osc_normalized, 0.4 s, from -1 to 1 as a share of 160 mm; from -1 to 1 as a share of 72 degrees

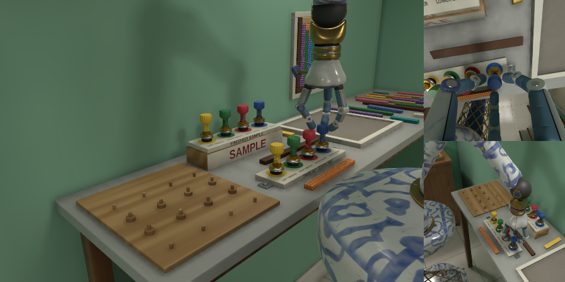R 455 -180 79, -1 -1 -100, -51 -86 1, 35, tips 0 -25 145, 23 12 146, -22 13 145. Base. Camera -80 468 314, 80 -51 -32, -54 -84 -4

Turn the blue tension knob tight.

[-0.131, 0.052, 0.382, 0.000, 0.000, 0.000, 0.30, 0.000, -0.009, 0.001, 0.010, 0.010, -0.001, 0.000, 0.000, 0.000, 0.000, 0.000, 0.000]
